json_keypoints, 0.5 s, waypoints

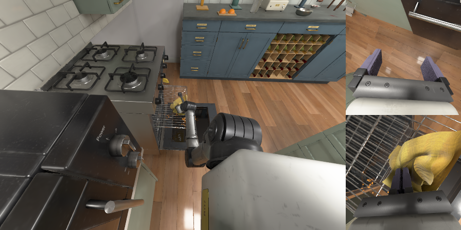R 233 -667 576, 49 -47 -73, -69 -72 1, 3. L 5 617 868, 38 49 -79, 33 -87 -37, 94. Base. Head -80 54. Camera 172 -72 1307, 10 -57 -81, -99 -17 0
{"right": {"points": [173.8, -610.5, 664.3, 240.6, -658.7, 576.2, 224.5, -675.6, 576.4]}, "left": {"points": [-40.3, 558.8, 962.7, 24.1, 567.7, 846.8, -14.0, 666.4, 889.3]}, "base": [0.0, 0.0, 0.000], "head": [-1.400, 0.949]}

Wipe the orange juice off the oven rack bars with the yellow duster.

{"right": {"points": [195.5, -536.7, 663.9, 264.4, -579.5, 574.9, 251.7, -595.0, 574.8]}, "left": {"points": [-40.4, 559.2, 962.9, 24.0, 568.0, 847.0, -14.1, 666.7, 889.5]}}
